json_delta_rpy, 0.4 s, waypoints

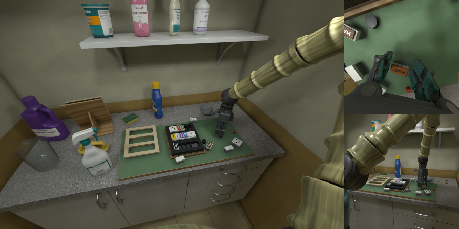R 649 -469 62, -1 1 -100, 81 -59 -2, 54. Base. Head -15 38. Camera 135 -24 657, 76 -21 -61, -27 -96 0

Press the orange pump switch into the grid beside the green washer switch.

{"arm": {"position": {"x": -1.0, "y": 0.1, "z": 0.3}, "rotation": {"roll": 0.0, "pitch": -0.2, "yaw": 0.0}, "grip": 0.30}}
